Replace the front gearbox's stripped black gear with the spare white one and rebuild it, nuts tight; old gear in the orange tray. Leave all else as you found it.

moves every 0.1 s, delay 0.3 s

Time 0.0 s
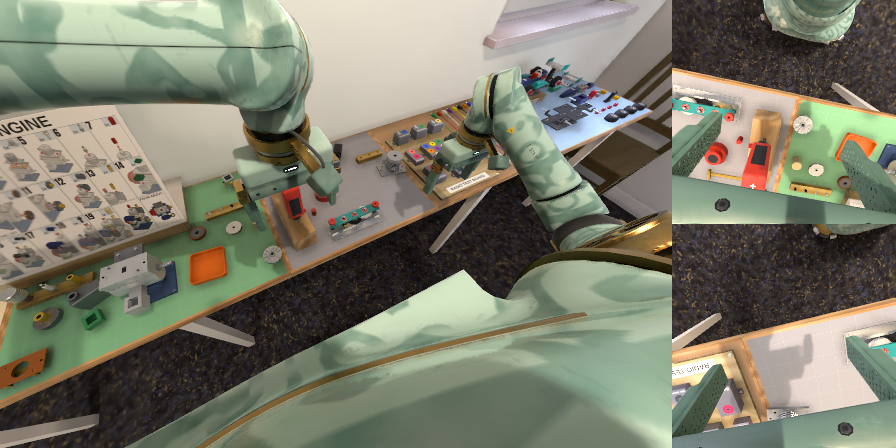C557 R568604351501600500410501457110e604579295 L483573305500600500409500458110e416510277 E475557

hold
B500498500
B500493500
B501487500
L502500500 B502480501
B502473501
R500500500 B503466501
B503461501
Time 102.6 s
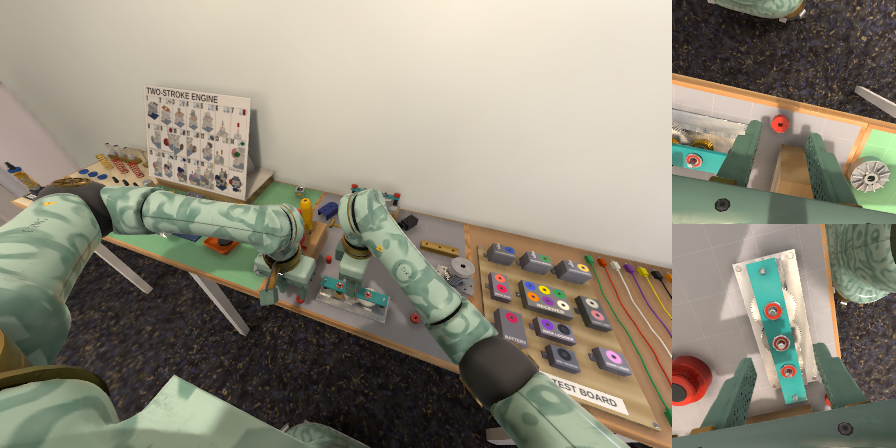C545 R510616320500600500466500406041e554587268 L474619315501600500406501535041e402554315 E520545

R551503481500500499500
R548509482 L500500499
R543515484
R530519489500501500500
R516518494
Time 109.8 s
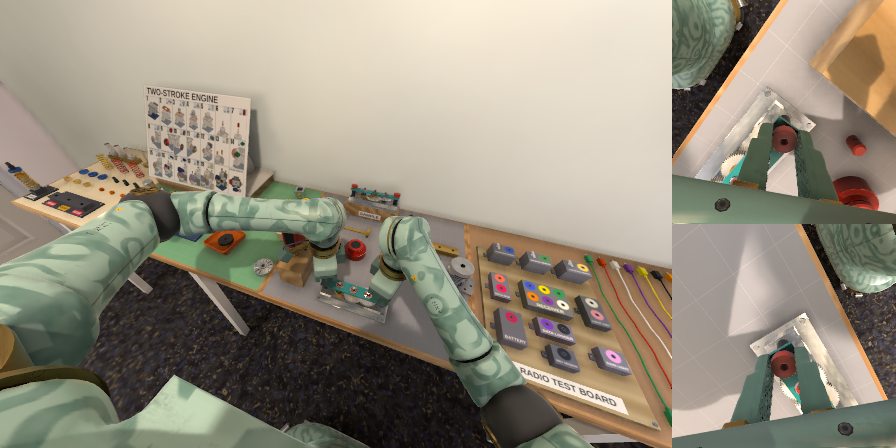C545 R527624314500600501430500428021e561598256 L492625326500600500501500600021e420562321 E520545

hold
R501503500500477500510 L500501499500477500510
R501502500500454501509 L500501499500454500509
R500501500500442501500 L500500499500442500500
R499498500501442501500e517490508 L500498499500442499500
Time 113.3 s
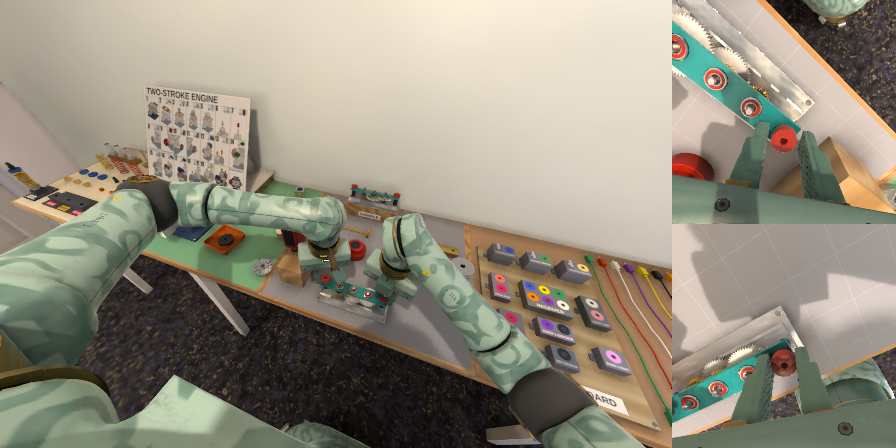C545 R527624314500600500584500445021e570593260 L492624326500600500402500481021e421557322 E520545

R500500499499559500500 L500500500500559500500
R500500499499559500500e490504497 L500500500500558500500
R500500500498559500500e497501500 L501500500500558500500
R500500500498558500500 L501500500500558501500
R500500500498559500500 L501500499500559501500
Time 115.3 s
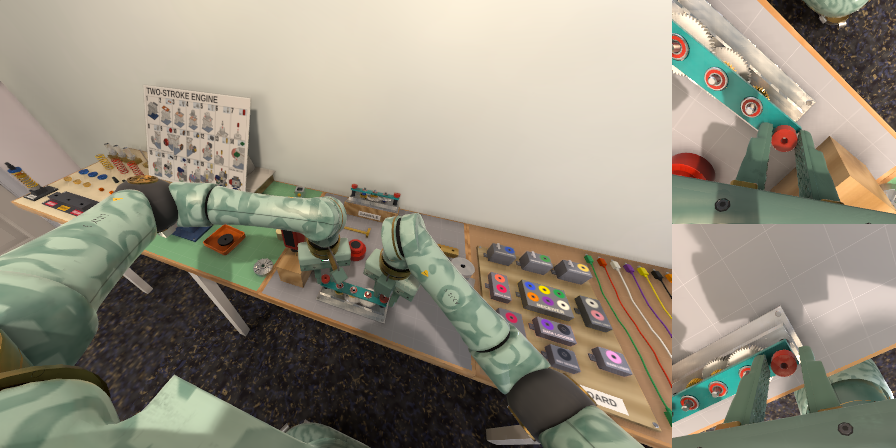C545 R527624314500600500584500445022e569593260 L492624326500600500402500481021e420557322 E520545

R500500499499559499500 L500500499500559501500
R500500499499560500500 L500500499500559501500
R500501500499560500500 L500500499500559501500
R500501500499558499500 L500500499500558501500
R500501500498558499500 L501500499500558501500
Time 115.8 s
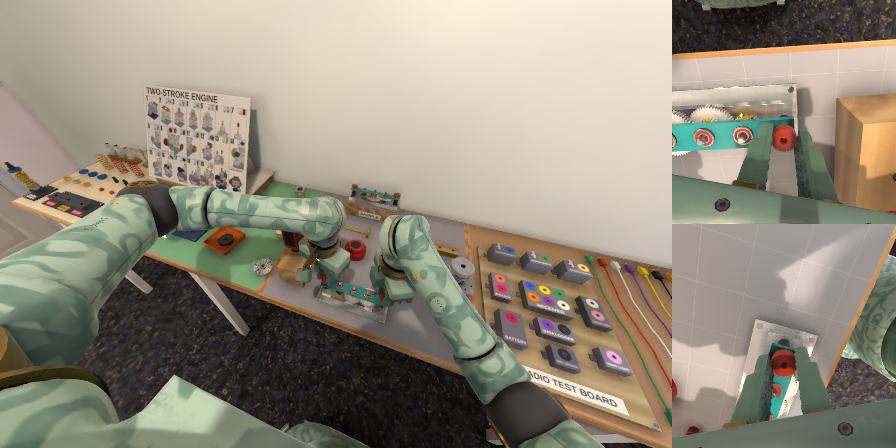C545 R527624314500600500506500400021e563597256 L492624326500600500427500569021e420559321 E520545

R500501500498554500500 L501500499500554501500
R500501500499535500500 L501500499500536500500
R500500500500514500500
hold
L500500499500500500500
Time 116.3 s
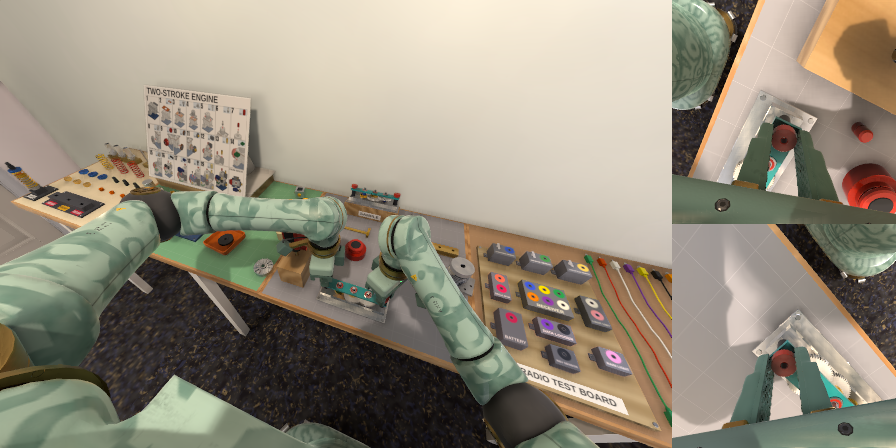C545 R527624314500600500419501441021e561598256 L492624326500600500518500598021e420562320 E520545

R500500500500495501510 L500500499500496500510
R500500500500476501509e508496504 L501500499500476500509
R500500500500455500500 L501500499500455500500
R500499500501444500500 L501500499500444499500e500498501
R500499500501442501500 L500500499500442499500
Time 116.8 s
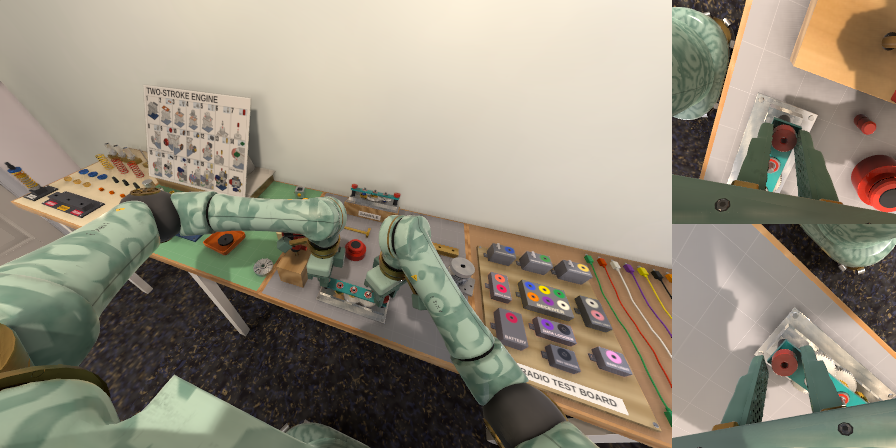C545 R527624314500600500419500442031e561598256 L492624326500600500518500598021e420562320 E520545

R500499499501442501500 L499499500501441500500
R500499499501442501500 L500499500501442500500
R500499500501442501500e506496502 L501499499500442500500
R500499500501443501500e499500500 L500499500500442499500
R500499499501442501500e498501499 L500499500500441499500
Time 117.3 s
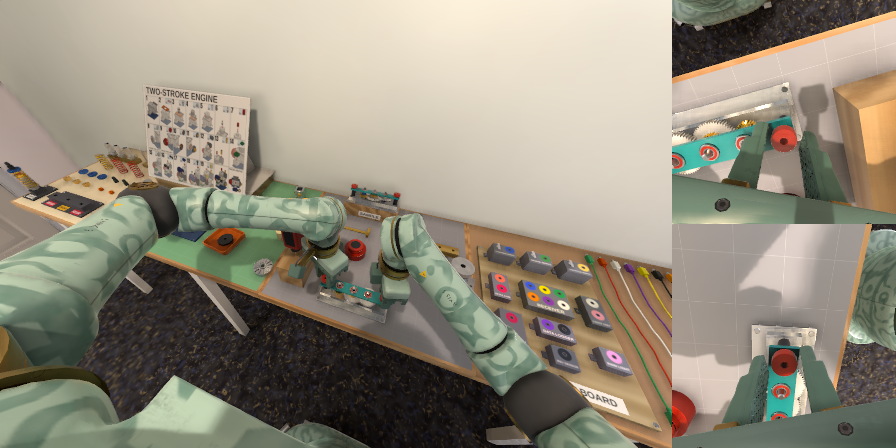C545 R527624314500600500506500400030e568594259 L492624326500600500427500568030e420560321 E520545

R500500499501450500470e498501499 L499500499500450500470
R500500499500489500500 L500500499500489500500
R500500499499531500500 L500500500500531500500
R500500499499553499500 L500500500500553500500
R500501499499558499500 L500500500500558500500
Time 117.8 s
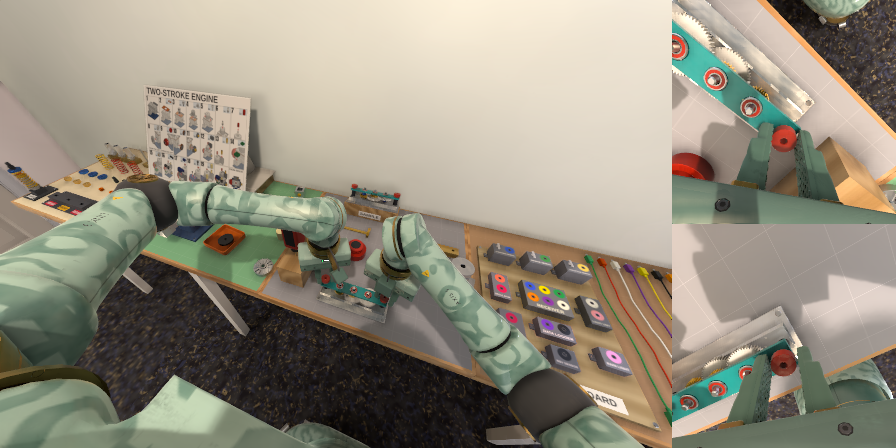C545 R527624314500600500584500445021e570593259 L492624326500600500402500482021e421557322 E520545

R500501499499559499500 L500500500500559500500
R500501499499559499500 L500500500500558501500
R500501499499559500500 L500500500500559501500e500509497
R500501499498558500500e502499501 L500500500500558501500
R500501499498559500500 L501500500500559500500
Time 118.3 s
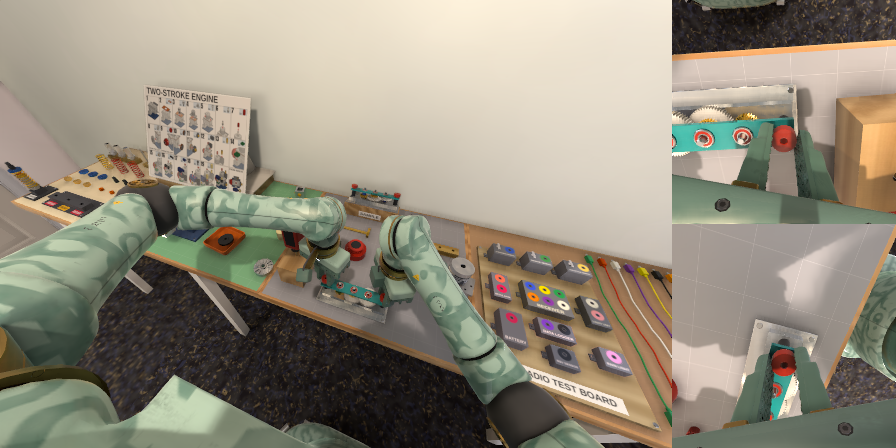C545 R527624314500600501505501400021e563597256 L492624326500600500427500569021e420559321 E520545

R500501499498551500510e503498503 L501500500500551500510
R500501500499511500509 L501500499500511500509
R500500500499470500500 L500500499500470500500
R500499500500447500500e516491508 L500499499500447500500
R500498500501442501500 L500499500500442500500
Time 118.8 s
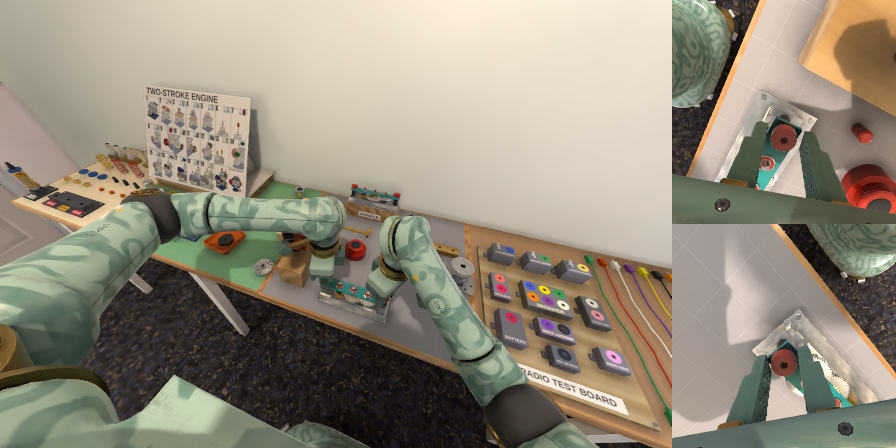C545 R527624314500600501422501437031e562598256 L492624326500600500513500599031e420563320 E520545

R500499500501442501500 L500500500500442500500
R500499499501442501500 L500499500500442500500
R500499499501441501500e506496502 L499499499500441499500
R500499499501442501500e499500499 L500499499501442499500
R499500500501442501500e498501499 L500499499501441500500
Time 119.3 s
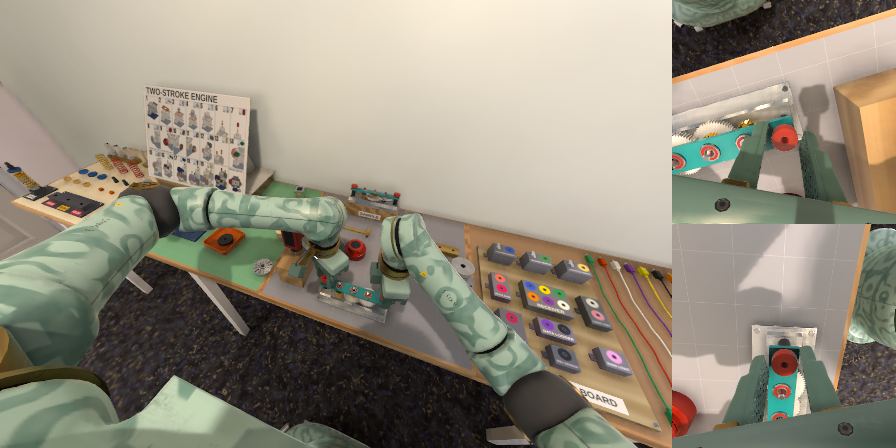C545 R527624314500600500505500400030e568594259 L492624326500600500427500569030e420560321 E520545

R500500500501450500470e497502499 L500499499500450500470
R500500500500488500500 L500500500500488500500
R500499499500531500500 L500500500500530500500
R500500499499554499500 L500500500500554500500
R500500499499559499500 L500500500500558500500
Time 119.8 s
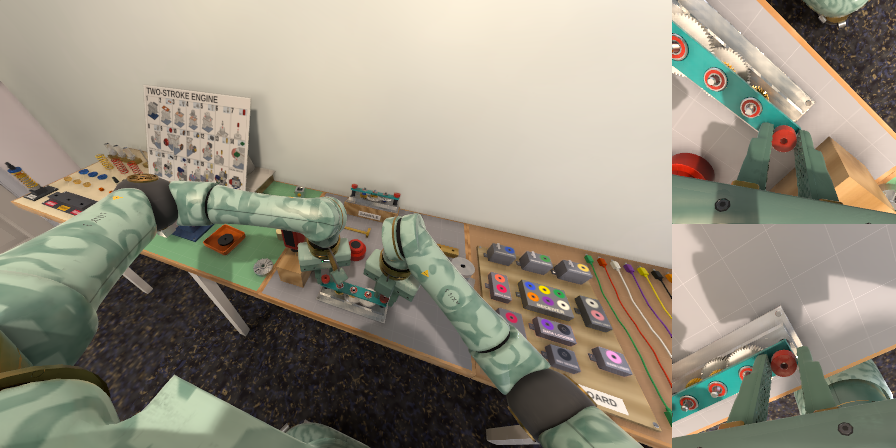C545 R527624314500600500584500446022e569593259 L492624326500600500402500482021e421557322 E520545

R500500499499560499500 L500500500500559500500
R500500499499559500500 L500500500500558501500e500509497
R500500499499559500500e499500500 L500500500500558501500
R500500499498558500500 L501500500500558501500
R500500499498559500500 L501500500500559501500
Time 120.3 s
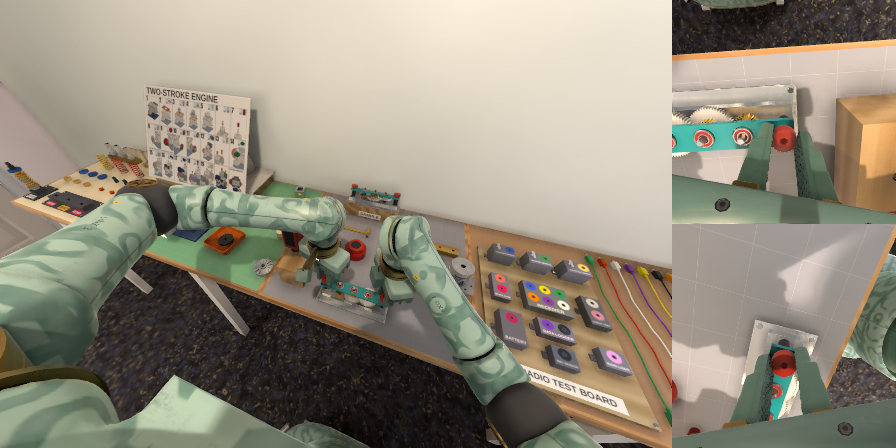C545 R527624314500600501505501400022e562597256 L492624326500600500427500569021e420559321 E520545

R499500500498550500510e503498503 L501500500500550501510
R499500500499512500509 L501500499500512500509
R500500500500470500500 L501500499500470500500
R501499500500447501500e516492506 L500500500500447500500
R500499499500442501500 L500499500500442500500
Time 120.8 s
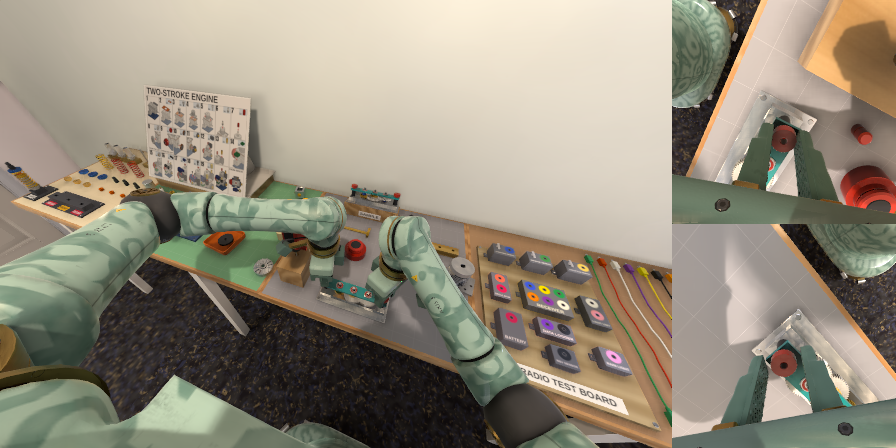C545 R527624314500600501422501437031e561598256 L492624326500600500512500599031e420562320 E520545

R500499500501442501500 L500500499500442500500
R500499500501442501500 L500499499501441500500
R500499500501442501500e506496502 L500499499501442499500
R500499499501442501500e500500499 L500499500500442499500
R499499499501442501500e498501499 L499500500500442499500
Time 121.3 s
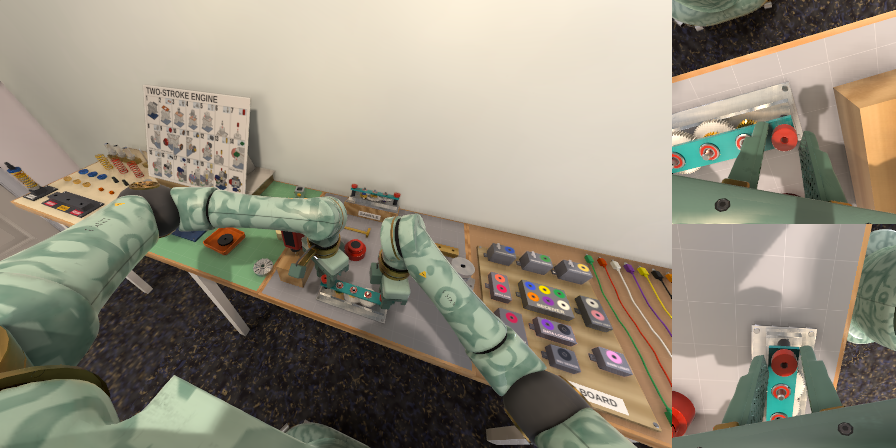C545 R527624314500600500505500400031e568594259 L492624326500600500427500568030e420560321 E520545

R500499500501449500469e497502499 L500499499500449500470
R500500500500488500500 L500499499500488500500
R500500499500531500500 L500499499500531500500
R500500499500554499500 L500499499500554500500
R500501499499560499500 L500499500500558500500
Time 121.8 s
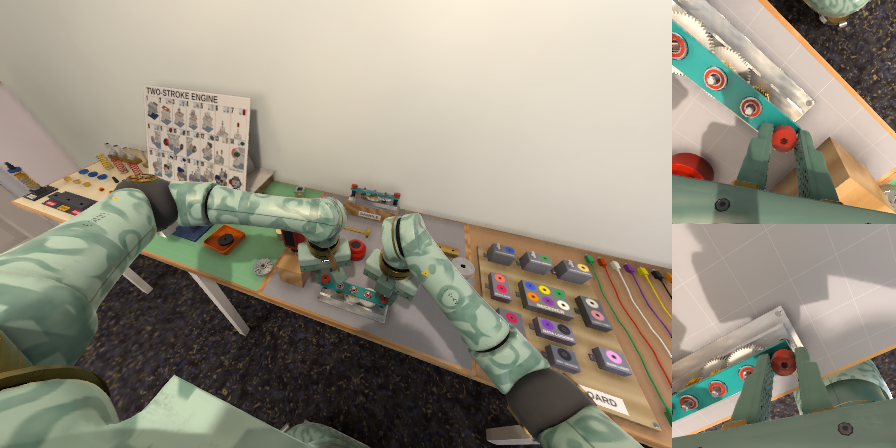C545 R527624314500600500584500446021e569593259 L492624326500600500402500481021e421557322 E520545

R500501499499559500500 L500499500500558501500e500508497
R500501499499560500500e492504497 L500499500500558501500
R500501499499559500500 L500499500500558501500
R500501499498559499500 L500499500500559501500
R500501499498558500500 L500499499500558501500
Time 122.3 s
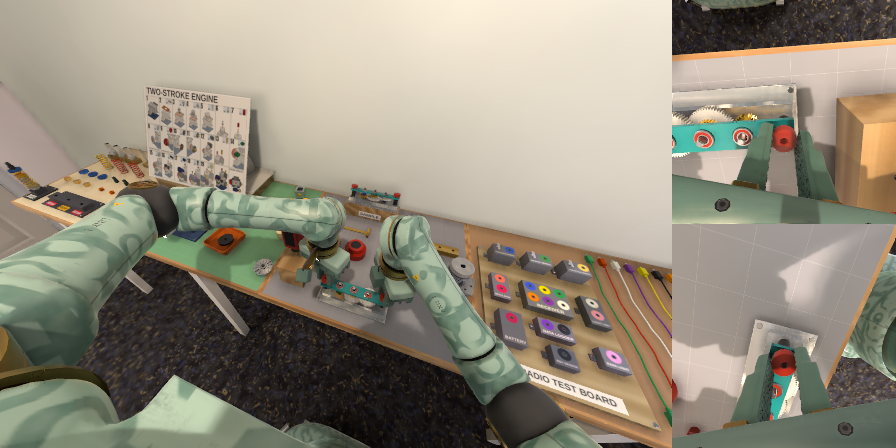C545 R527624314500600501506501400021e562597256 L492625326500600500427501569021e420560321 E520545

R500501499499555500500 L500499499500554501500
R500501500499535500500 L500499499500535500500
R500501500499514500500 L500499499500514500500
hold
hold
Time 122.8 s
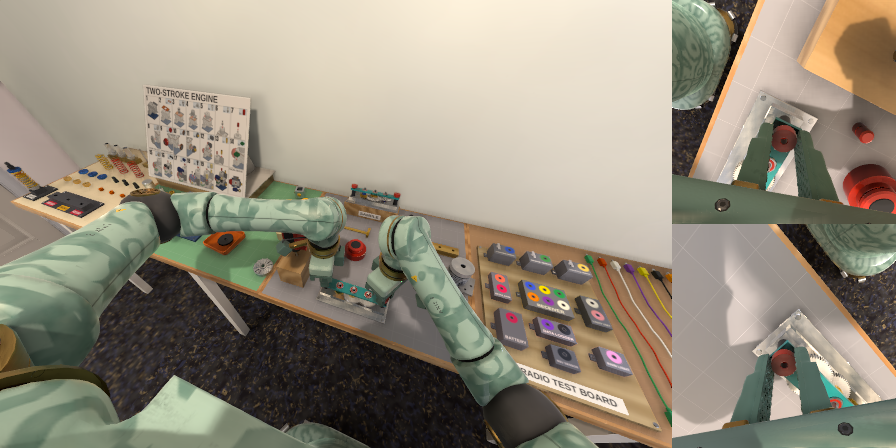C545 R527624314500600501419501441021e561598256 L492624326500600500518500598021e420562320 E520545

R500501500500477501510e507497502 L500499499500477500510
R500501500501453501509 L500499499500453500509
R500500500501442501500 L500499500500442500500
R499498500501442501500 L500499500500441500500
R500498500501442501500e516490508 L500500499500442500500
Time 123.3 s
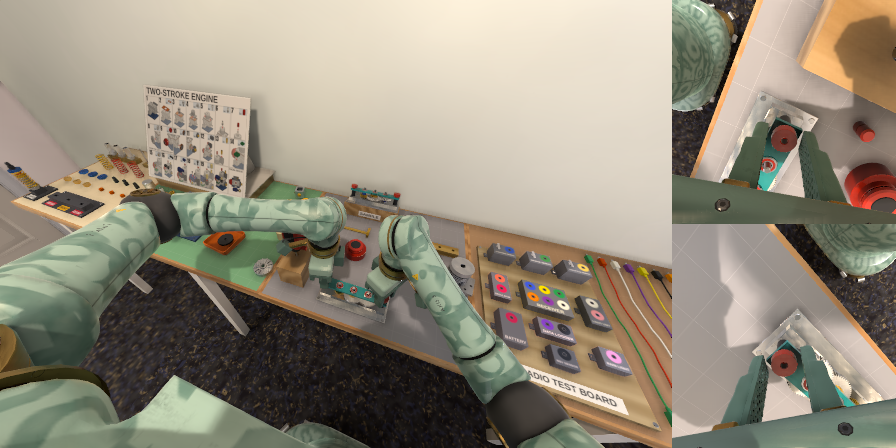C545 R527624314500600500429500430031e562597257 L492624326500600500503500600031e420562320 E520545

R500499500501442501500e512492505 L500500499501442500500
R500499499501441500500e506496502 L500500499501441500500
R500499499501442500500e500500500 L500499500500441499500
R500499499501442501500e500501500 L500499500500442499500
R500500500501449501470e500501500 L500499500500449500469
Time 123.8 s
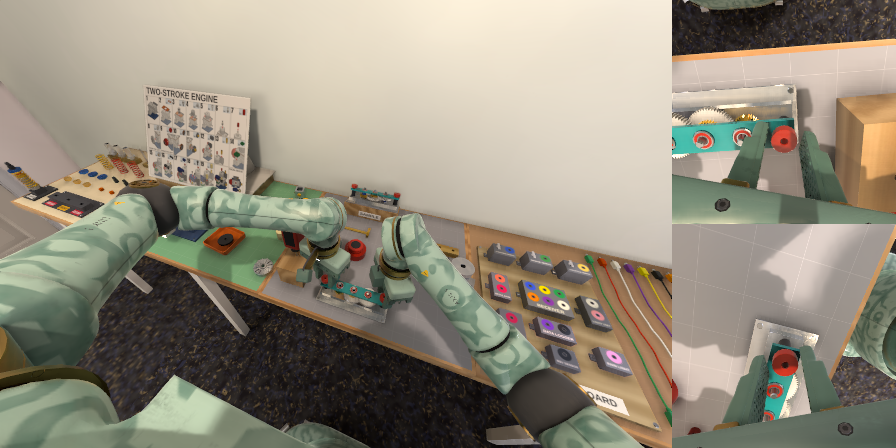C545 R527624314500600500526500403030e569593259 L492625326500600500415500552030e420559321 E520545

R500500500500488500500 L500499499500487500500
R500500500500531499500 L500499499500530500500
R500500500499554499500 L500499499500554500500
R500500499499559499500 L500499499500559500500
R500501499499559499500 L500500499500558500500
